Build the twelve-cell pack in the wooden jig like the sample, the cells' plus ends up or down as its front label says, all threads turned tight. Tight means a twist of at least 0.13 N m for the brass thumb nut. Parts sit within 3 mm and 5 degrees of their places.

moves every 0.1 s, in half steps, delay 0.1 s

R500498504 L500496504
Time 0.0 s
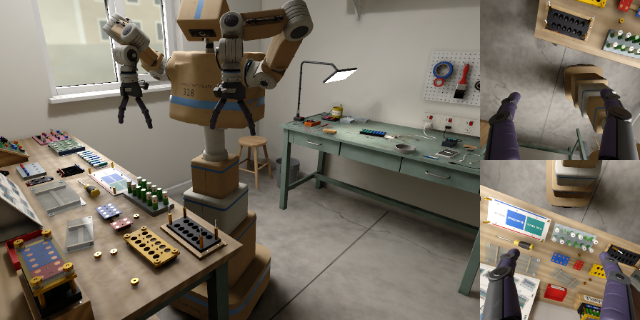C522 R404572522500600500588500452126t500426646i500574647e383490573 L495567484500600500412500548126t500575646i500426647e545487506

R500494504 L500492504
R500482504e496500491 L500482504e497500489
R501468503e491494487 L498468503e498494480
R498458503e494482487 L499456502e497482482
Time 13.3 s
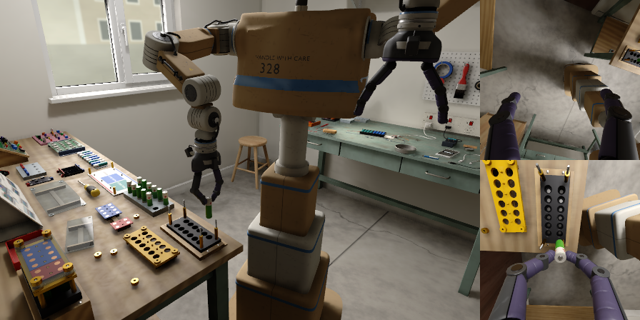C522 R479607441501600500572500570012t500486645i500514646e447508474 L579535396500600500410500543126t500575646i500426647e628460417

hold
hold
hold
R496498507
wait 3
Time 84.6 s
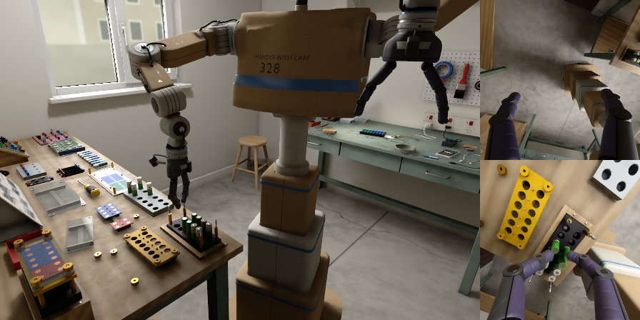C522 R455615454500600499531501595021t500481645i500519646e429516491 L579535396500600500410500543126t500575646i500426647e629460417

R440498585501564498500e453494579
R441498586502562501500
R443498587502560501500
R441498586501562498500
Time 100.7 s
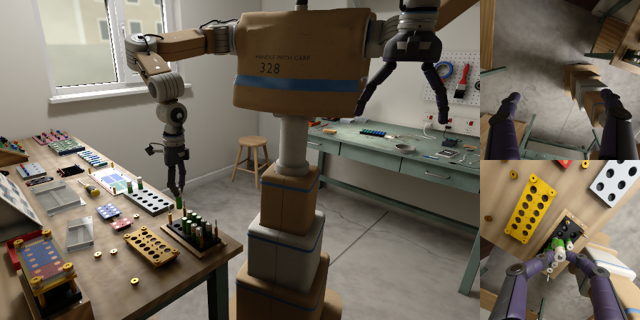C522 R455607452500600500518499598012t500485645i500514646e428510490 L579535395500600500410500543126t500575646i500426647e629460417

R498500503
hold
R501498503
hold
hold
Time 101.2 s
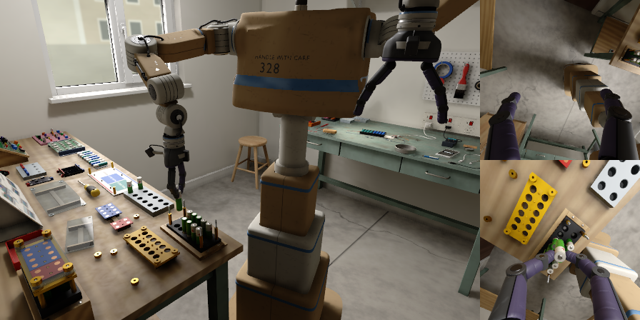C522 R455607452500600500519500598012t500485645i500514646e429511490 L579535396500600500410500543126t500575646i500426647e629460417

hold
hold
R500498504
hold
R500498504
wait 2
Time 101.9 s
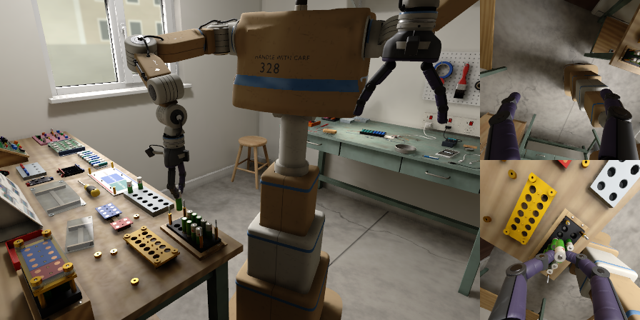C522 R455608453500600500519500598012t500485645i500514646e428511491 L579535396500600500410500543126t500575646i500426647e628460417

hold
R502522501502500501500
R500548500
R500566500501500503500
R502570501
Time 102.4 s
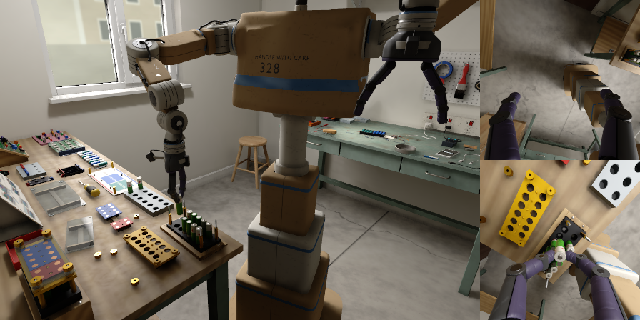C522 R455613453500600501519499598012t500485645i500514646e430514489 L579535396500600500410500543126t500575646i500426647e628460417

R501556503
R501536503
R501526503
R501520503
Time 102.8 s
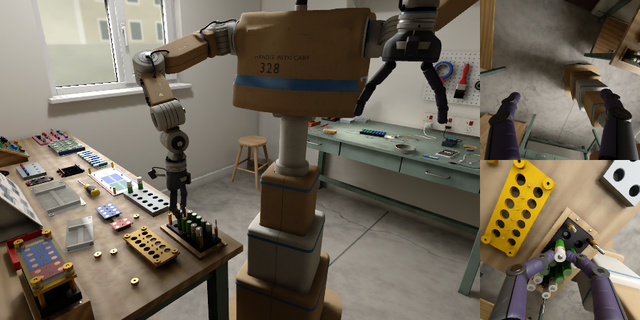C522 R455626452499600501519499598012t500485645i500514646e434522488 L579535396500600500410500543126t500575646i500426647e629460417

R499510502
R501502503
hold
hold
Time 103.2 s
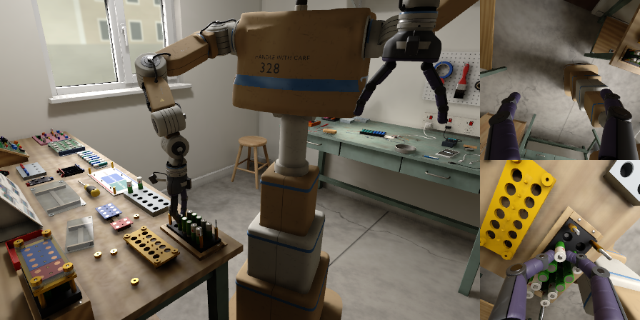C522 R455629452499600501519499598012t500485645i500514646e435524488 L579535396500600500410500543126t500575646i500426647e628460417

hold
R499500502500498500500t500508497i500488495
Rt500499500i500499500
R501498503t500498500i500502500
R501494503t500496500i500503500
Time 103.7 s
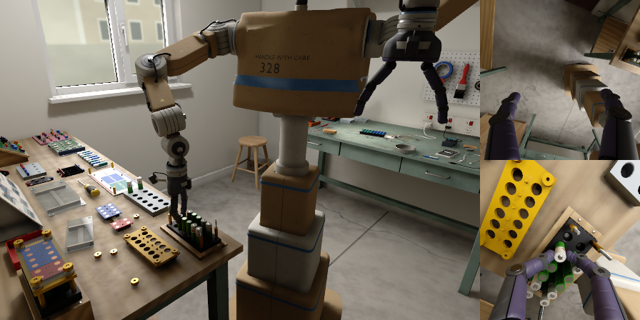C522 R455629452499600501518499598014t500484645i500515646e435524488 L579535396500600500410500543126t500575646i500426647e628460417

R501474503500502500500
R497450505i500502500
R487432520500510500500i500502500
R474428538500524500500i500502500e454450535
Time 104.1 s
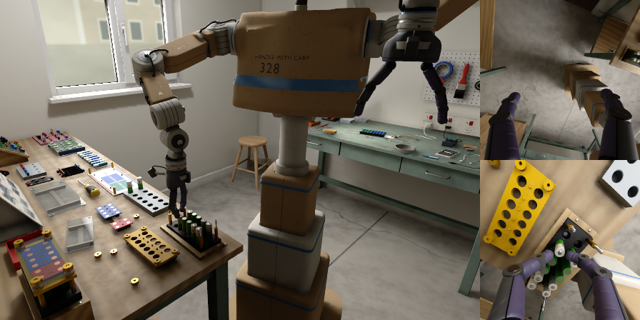C522 R454622453499600501520499598020t500481645i500518646e433521489 L579535396500600500410500543126t500575646i500426647e628460417

R455450564501542498500t500499500e447466559
R440478585501558498500
R434494591500564500500
R431498591500566500500
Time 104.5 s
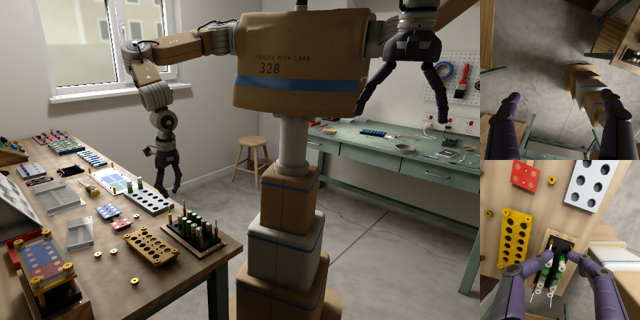C522 R444614467499600501552500585022t500480645i500519646e422514502 L579535396500600500410500543126t500575646i500426647e629460417

R432498590500564500500
R433498592500564500500
R435498592500562500500
R434498591500562500500
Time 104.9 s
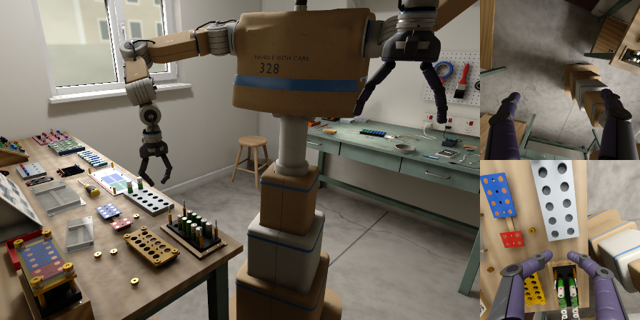C522 R429614486500600500586500552023t500480645i500519646e414513524 L579535396500600500410500543126t500575646i500426647e628460417

R434498591500564500500
R435498589500564500500
R435498589500562500500
R436498587500560500500
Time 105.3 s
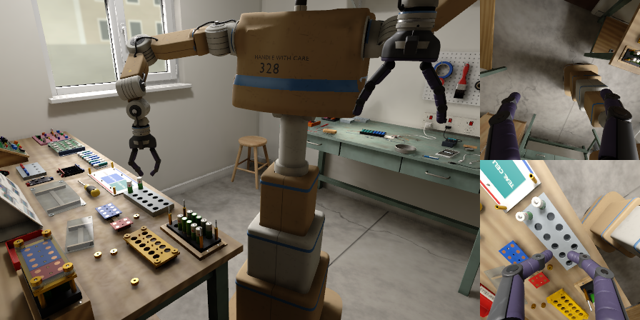C522 R414614506500600500600500506023t500480645i500519646e413510546 L579535396500600500410500543126t500575646i500426647e628460417

R442508582499558502500
R450522572501554503500
R470534545502532501500
R489536517
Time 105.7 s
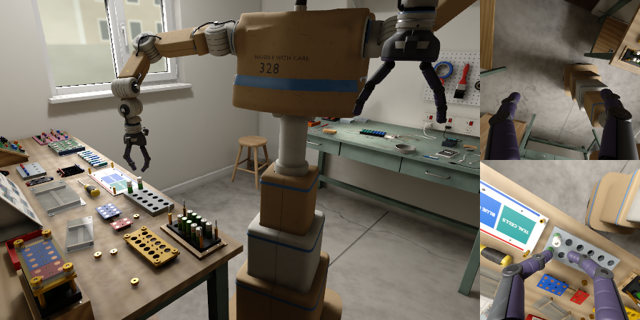C522 R402618522500600500594500466023t500480645i500519646e415507557 L579535396500600500410500543126t500575646i500426647e628460417

R500524504
R502506501499500502500
hold
hold
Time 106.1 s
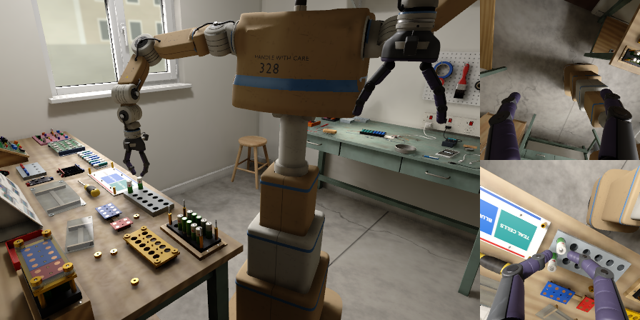C522 R401622523500600500593500464023t500480645i500519646e415510555 L579535396500600500410500543126t500575646i500426647e628460417

hold
hold
R504496498
R505496496
hold
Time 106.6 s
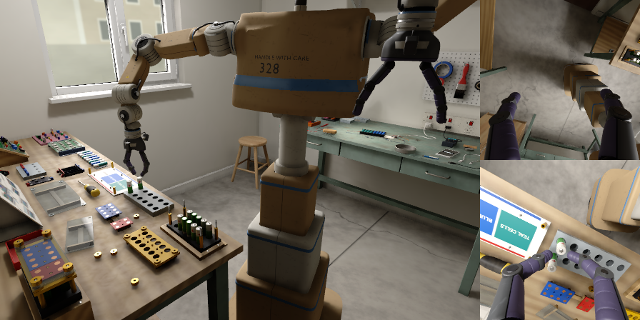C522 R401622523500600500593500464023t500480645i500519646e415510555 L579535396500600500410500543126t500575646i500426647e628460417

hold
R503496502
hold
R502504501
R502516501
R502524501
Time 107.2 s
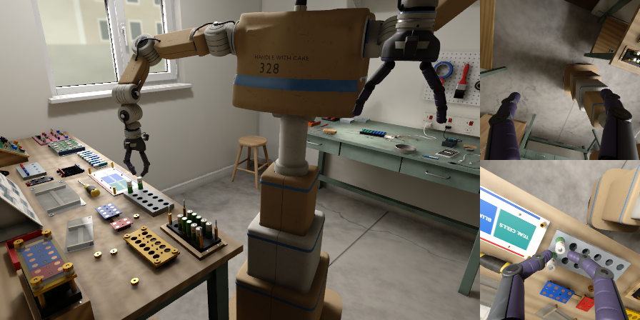C522 R401623523500600500593500464023t500480645i500519646e415510555 L579535396500600500410500543126t500575646i500426647e628460417

R502522501e497510479
R504516500
R503506499
R503500502
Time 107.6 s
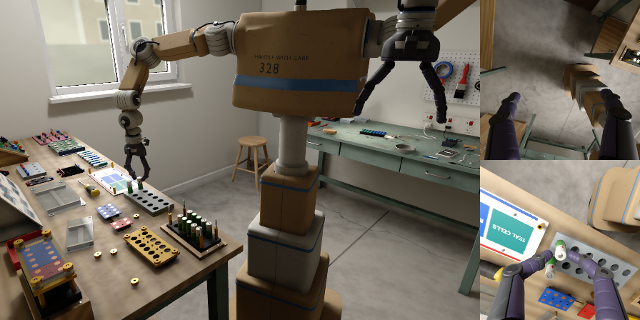C522 R401628522500600500593500464023t500480645i500519646e414512551 L579535396500600500410500543126t500575646i500426647e628460417

hold
hold
hold
R502498501500498500500t500504500i500495500
hold
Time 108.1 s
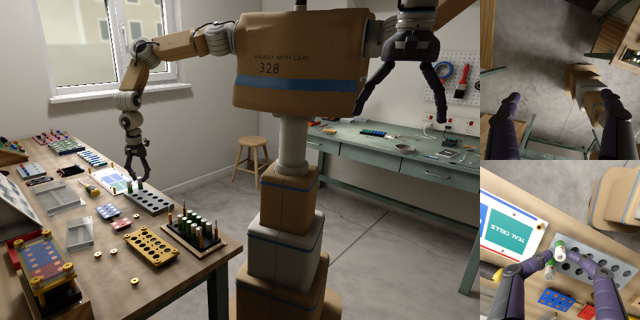C522 R401628523500600500593500465022t500480645i500519646e414512551 L579535396500600500410500543126t500575646i500426647e628460417

hold
R502496501500502500500t500504501i500495500
Rt500502499i500495498
R502492501t500508497i500487495
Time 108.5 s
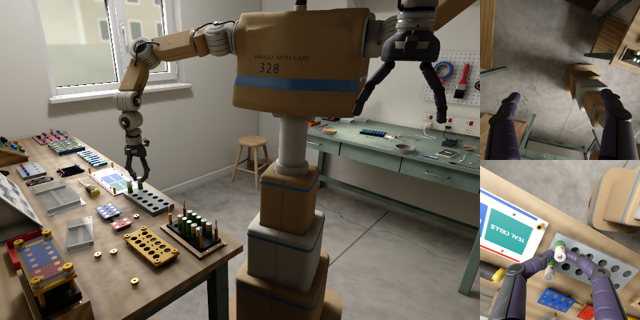C522 R401629523500600500593500465015t500484646i500516647e414512551 L579535396500600500410500543126t500575646i500426647e628460417

R504472500t500513494i500478490
R504446500t500515493i500478489
R504416500t500516493i500477489
R506398499500498500500
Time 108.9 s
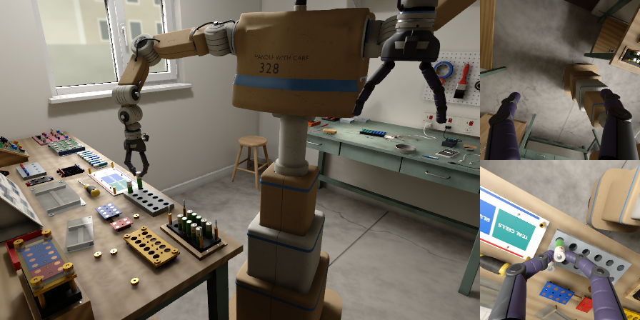C522 R401621523500600500593500464012t500485645i500513646e415510554 L579535396500600500410500543126t500575646i500426647e628460417

R522404481500488500500
R543420458500476500500
R560454438503466499500
R575482422503458499500
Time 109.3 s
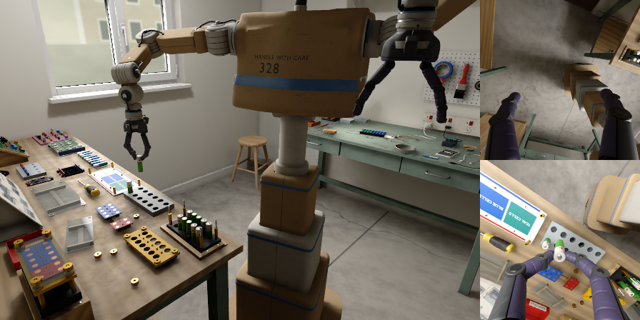C522 R407603517499600499597501476012t500485645i500513646e416504562 L579535396500600500410500543126t500575646i500426647e628460417

R579496419501456498500
R580498418500456500500e482512411
R579498422500456500500
R579496419498454499500
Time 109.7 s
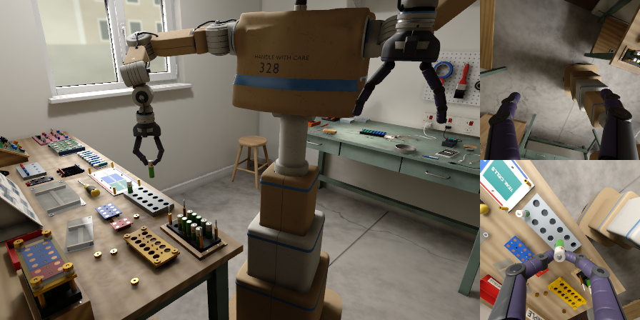C522 R423602499499600500600501509012t500485645i500513646e413506546 L579535396500600500410500543126t500575646i500426647e628460416

R581496419499454497500
R581496419501456498500
R579496419500456500500e523504380
R579496419498456499500e532490381
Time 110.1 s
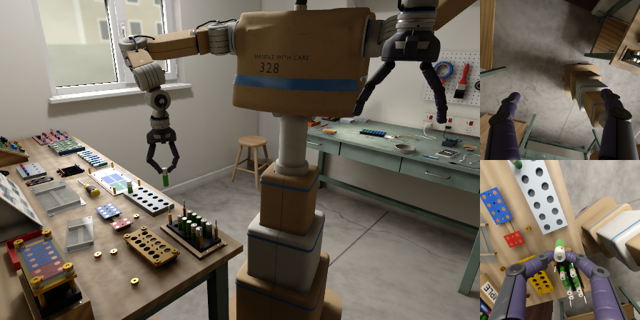C522 R440602481500600501591500541012t500485645i500513646e413510524 L579535396500600500410500543126t500575646i500426647e628460416

R577498423498454499500e541492389
R570504430500454500500
R548518454500470500500
R524528477
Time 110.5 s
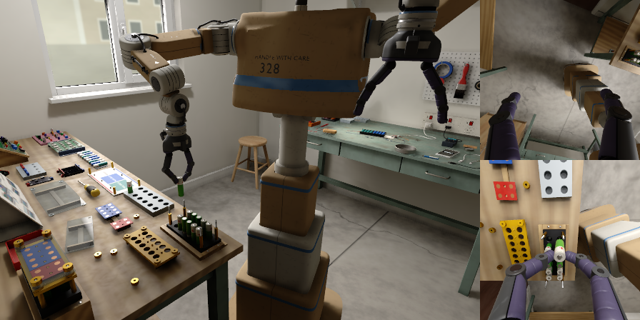C522 R456603465500600501573500569012t500485645i500513646e422509500 L579535396500600500410500543126t500575646i500426647e628460417

R509520494
R503508499
hold
hold
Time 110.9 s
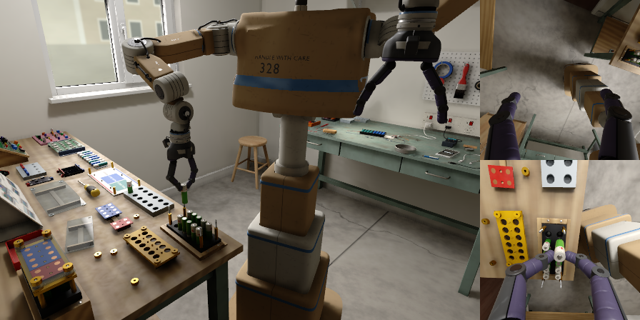C522 R457607463500600500571500570012t500485645i500513646e425512496 L579535396500600500410500543126t500575646i500426647e628460417

hold
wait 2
R499498506
hold
hold
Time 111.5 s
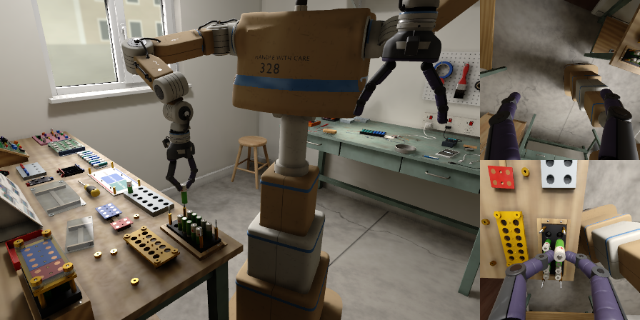C522 R457608463500600500571500570012t500485645i500513646e425512496 L579535396500600500410500543126t500575646i500426647e628460417

hold
R502522501499500502500
R503548499
R503566499
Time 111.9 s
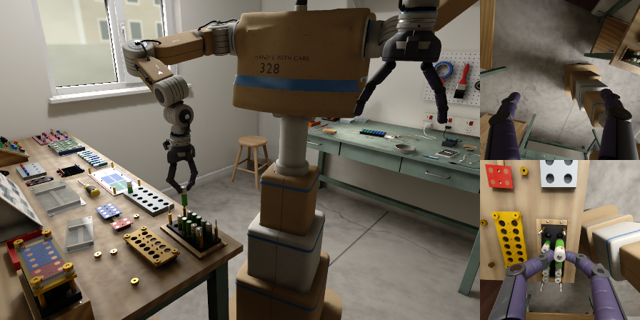C522 R457611463499600500571500570012t500485645i500513646e425514496 L579535396500600500410500543126t500575646i500426647e628460417

R502570501
R501558503
R499538502
R502526501
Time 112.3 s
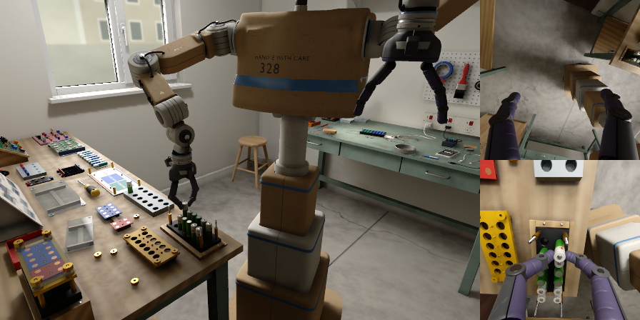C522 R457625463499600500571500570012t500485645i500513646e428523495 L579535396500600500410500543126t500575646i500426647e628460417

R502518501
R501510503
R501502503
hold
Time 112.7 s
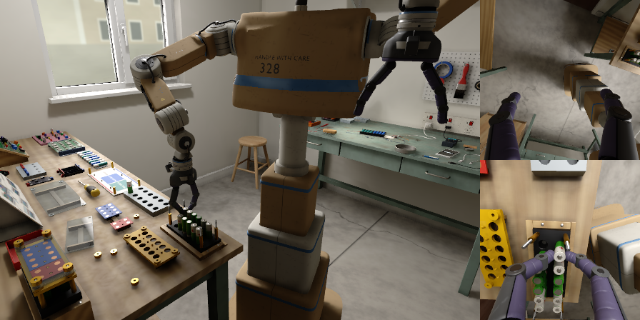C522 R457629463499600500571500570012t500485645i500513646e430526495 L579535396500600500410500543126t500575646i500426647e628460417

Ri500478490
R501498503
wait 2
Rt500508497i500489496
R501498503500498500500t500501500i500499500
Rt500498500i500502500
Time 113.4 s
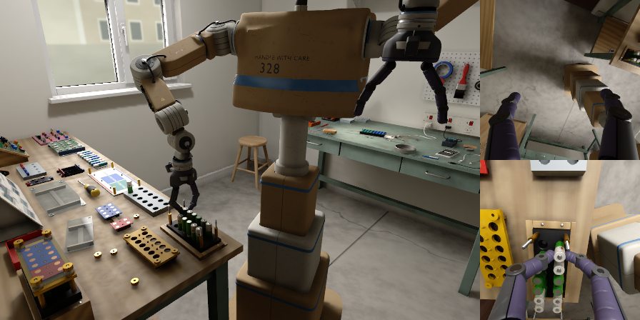C522 R457629463499600500571501570012t500485645i500514646e430526495 L579535396500600500410500543126t500575646i500426647e628460417

R501496503500502500500t500496500i500503500
R501474503
R498448503
R487432513500504500500i500502500
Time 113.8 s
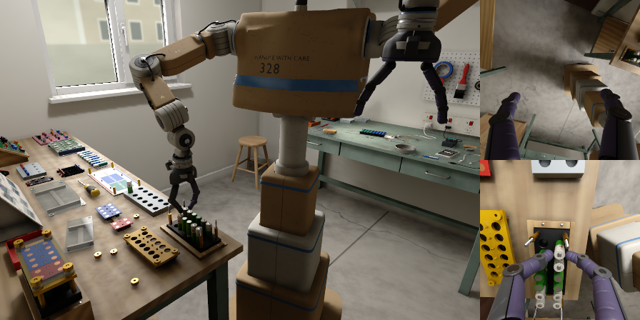C522 R457625463499600500572501570019t500481646i500517646e429525495 L579535396500600500410500543126t500575646i500426647e628460417

R473432524500510500500i500502500e469450523
R457452539500522500500i500502500e466462540
R442478551502532501500i500502500
R432494559501538498500
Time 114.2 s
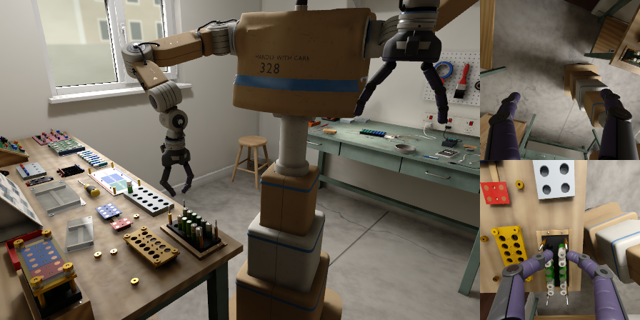C522 R450614469499600500579501561021t500480645i500519646e422516501 L579535396500600500410500543126t500575646i500426647e628460417

R427498560501538498500
R426498562500538500500
R429498561500538500500
R427498563500538500500
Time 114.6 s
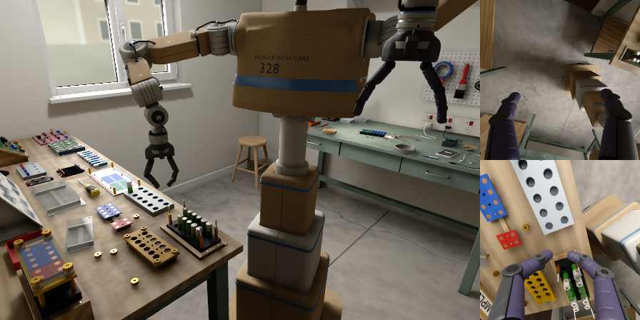C522 R434614482500600500593500536023t500480645i500520646e415514519 L579535396500600500410500543126t500575646i500426647e628460417

R429498561500538500500
R429498561500538500500
R429496561502538501500
R427496563501538503500
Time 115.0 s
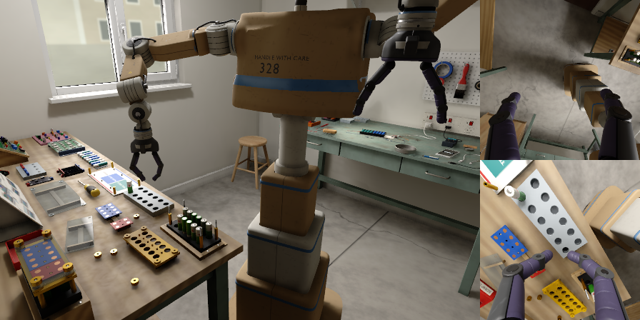C522 R419614495500600500600500508023t500480645i500520646e412511536 L579535396500600500410500543126t500575646i500426647e628460417

R427498563499538502500
R431498561500536500500
R432498559500536500500
R443508549499532502500
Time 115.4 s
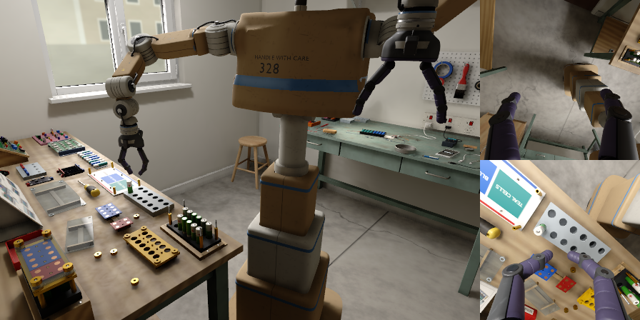C522 R402614508500600500598500480023t500480645i500520646e413509547 L579535396500600500410500543126t500575646i500426647e628460417

R457520539499526502500
R473534524500516500500
R489538510e498512473
R500524504e498508480
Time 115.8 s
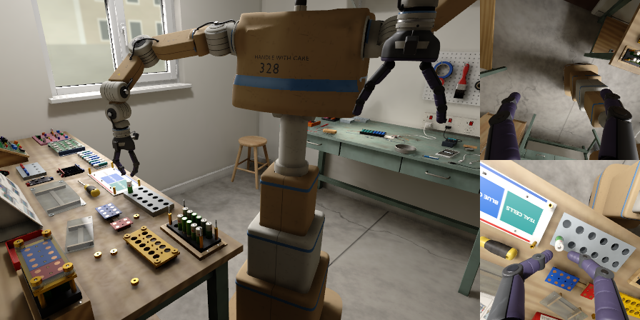C522 R394620515501600500593499464023t500480645i500520646e413510549 L579535396500600500410500543126t500575646i500426647e628460417

R502504501
hold
hold
hold
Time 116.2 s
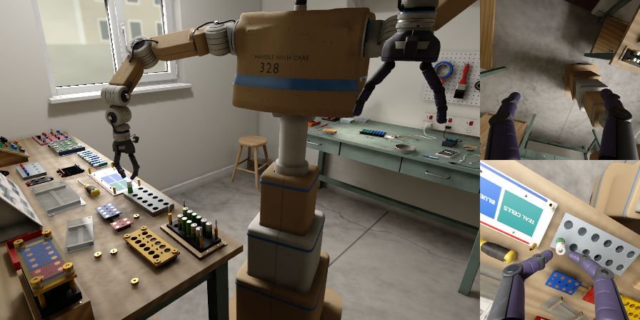C522 R393622515500600500593500464023t500480645i500520646e413511547 L579535396500600500410500543126t500575646i500426647e628460416

hold
hold
R506496499
hold
hold
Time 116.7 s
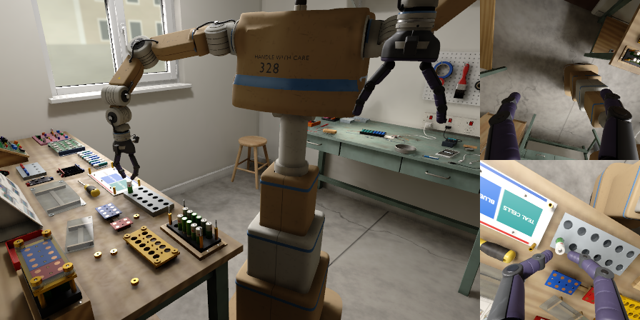C522 R394622515500600500593500464023t500480645i500520646e413511547 L579535396500600500410500543126t500575646i500426647e628460416

hold
R502510501
R502522501
R503526499
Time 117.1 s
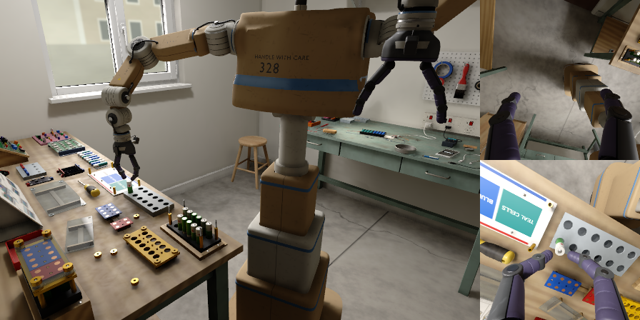C522 R394624515500600500593500464023t500480645i500520646e413512546 L579535396500600500410500543126t500575646i500426647e628460416

R503520502
R502510501
R503502502
hold
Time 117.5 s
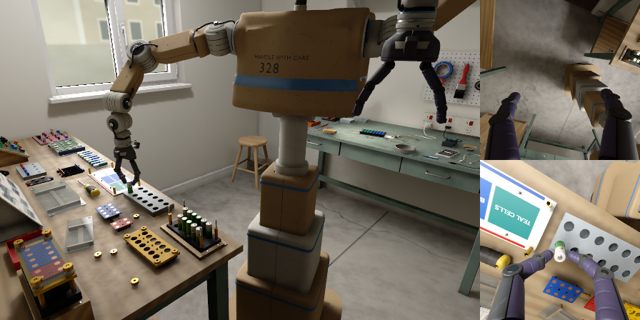C522 R394628515501600500593499464023t500480645i500520646e413515544 L579535396500600500410500543126t500575646i500426647e628460416

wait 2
Rt500504500i500495500
R502498501500498500500
hold
Rt500504500i500495500
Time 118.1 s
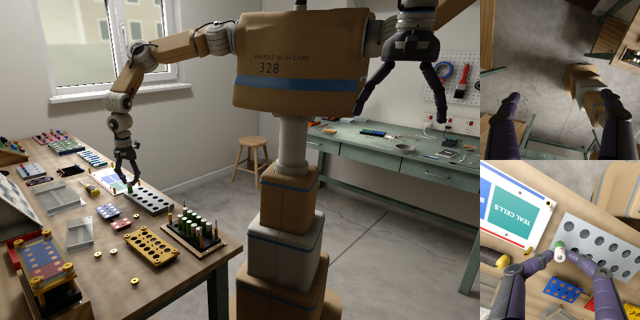C522 R394629515500600500594500465017t500483646i500517647e413515544 L579535396500600500410500543126t500575646i500426647e628460416

R503496499501502503500t500502499i500495498
R503492499t500508497i500486495
R502472501500500500500t500514494i500478490
R503444502t500515493i500478489
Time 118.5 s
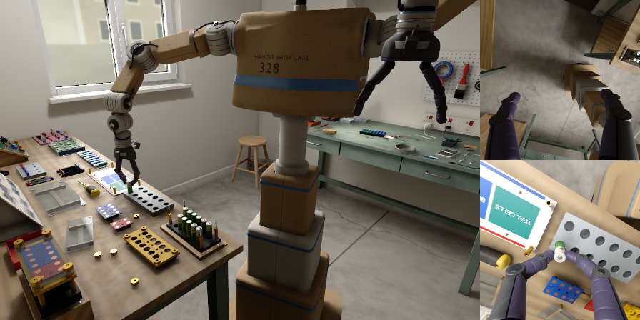C522 R394628515499600500593501464014t500484646i500515646e413515544 L579535396500600500410500543126t500575646i500426647e628460417

R503416502t500516493i500478489
R506398499500498500500
R523404482500484500500
R543422461501466498500
